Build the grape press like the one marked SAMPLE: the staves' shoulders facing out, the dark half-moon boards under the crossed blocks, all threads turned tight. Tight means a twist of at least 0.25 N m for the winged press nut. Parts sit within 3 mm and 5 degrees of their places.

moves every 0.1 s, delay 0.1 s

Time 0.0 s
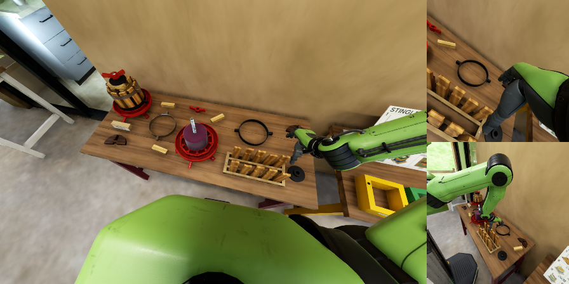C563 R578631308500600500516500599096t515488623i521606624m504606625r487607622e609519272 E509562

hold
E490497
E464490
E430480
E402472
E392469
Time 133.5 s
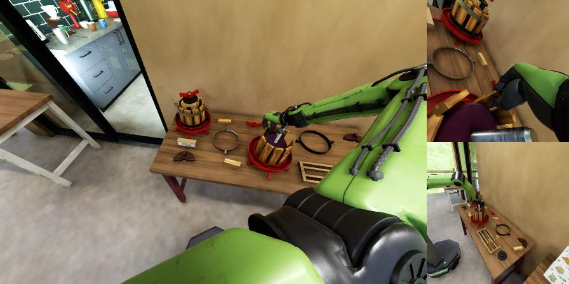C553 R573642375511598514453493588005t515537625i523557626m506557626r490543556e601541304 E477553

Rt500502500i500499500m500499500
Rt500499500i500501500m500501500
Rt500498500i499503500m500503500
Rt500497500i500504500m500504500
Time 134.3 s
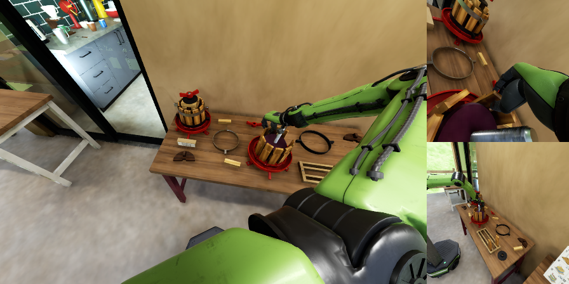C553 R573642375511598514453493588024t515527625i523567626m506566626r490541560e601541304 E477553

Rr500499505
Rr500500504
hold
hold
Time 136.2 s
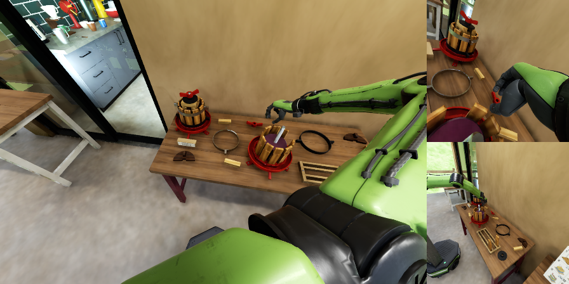C553 R581629382485598510456484588027t515526624i523568626m506567625r490540566e606544298 E477553

R554505500501508499500
R554507496500508498500
R554509492500508498500
R553509490499508498500
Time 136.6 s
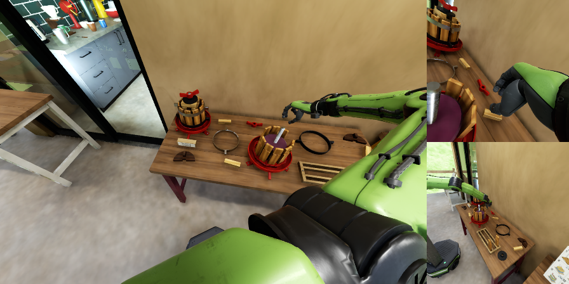C553 R603632382488599512465484593027t515526624i523568626m506567625r490540566e609550294 E477553

R552509487499508498500
R550509484499508497500
R550509480499507497500
R549509477498507497500
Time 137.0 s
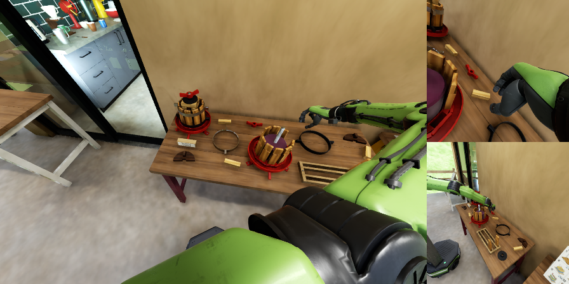C553 R625636376492599512476486596027t515526624i523568626m506567625r490540566e612556290 E477553

R548508475498507497500
R546508474498507497500
R545507471498508497500
R544506469498508497500
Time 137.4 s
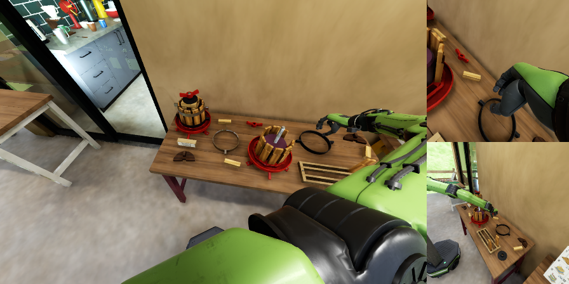C553 R644639365497599510485489598027t515526624i523568626m506567625r490540566e614561285 E477553

R542505467498507497500
R540506464498507497500
R539505463497507496500
R538504461497507496500
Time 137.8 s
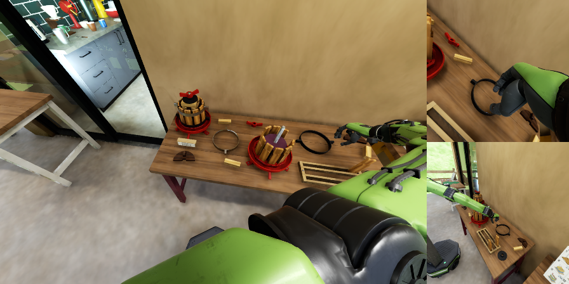C553 R662642351502600508495492600027t515526624i523568626m506567625r490540566e616565280 E477553

R535504459497506497500
R534503458497506497500
R532502457497506497500
R529502456496507497500
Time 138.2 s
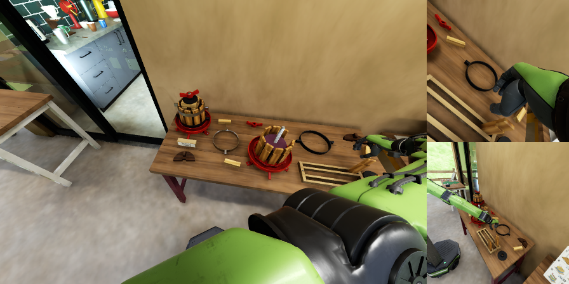C553 R677643334507600503504496600027t515526624i523568626m506567625r490540566e617570274 E477553

R525502457496506497500
R520503460497505498500
R513504468498504499500
R508504477498503500500
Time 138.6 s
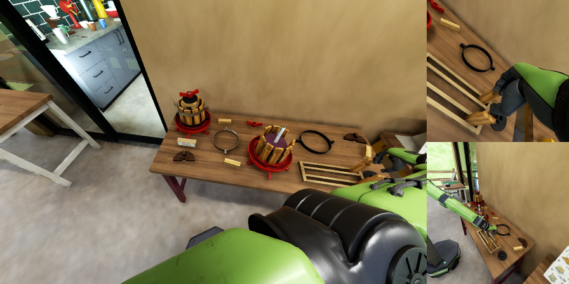C553 R687643317510599498512500599027t515526624i523568626m506567625r490540566e618573269 E477553

R503503488
R501501496
hold
hold
R499509500500501498500
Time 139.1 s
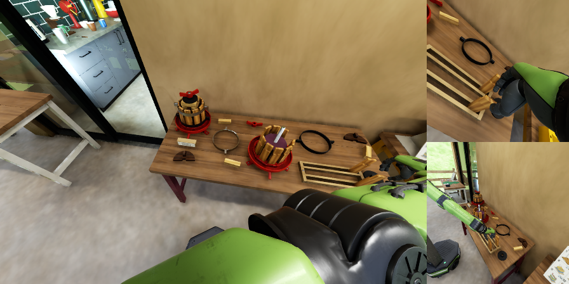C553 R688645312510599497514502599027t515526624i523568626m506567625r490540566e618573268 E477553

R499518500500502496500
R499523500501503496500
R499521500501503496500
R499513500
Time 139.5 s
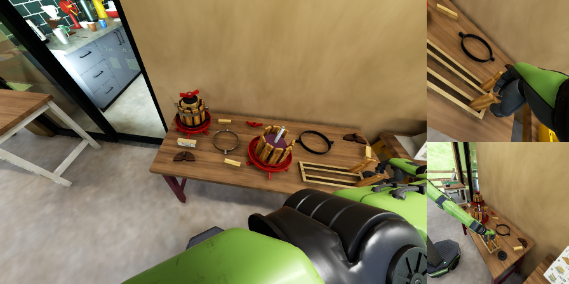C553 R688653312514599497517501599027t515526624i523568626m506567625r490540566e618576265 E477553

R500505500500500499500
hold
Rt500504500i501495500m500496500
Rt500505500i501494500m500495500
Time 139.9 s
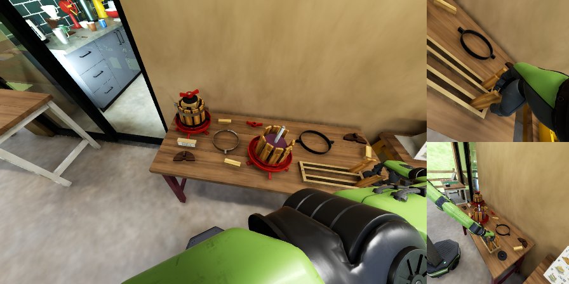C553 R688654312516599497518500598026t515526624i523568626m506567625r490540566e618576265 E477553

Ri500493500m500495500
Rt500504500i500493500m500495500
Rt500504500i500493500m500495500
Rt500504500i500493499m500495500
